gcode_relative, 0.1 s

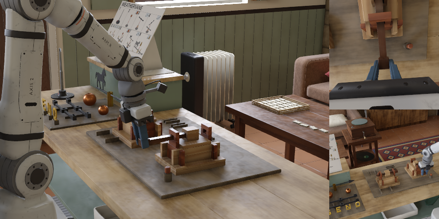R 431 123 107, 18 0 -98, 0 -100 0, 25. Camera -200 -1223 646, 44 85 -29, 89 -46 0

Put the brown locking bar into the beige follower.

G91 G1 X9.0 Y0.2 Z-0.1 A0.0 B0.0 C0.0 S20.7
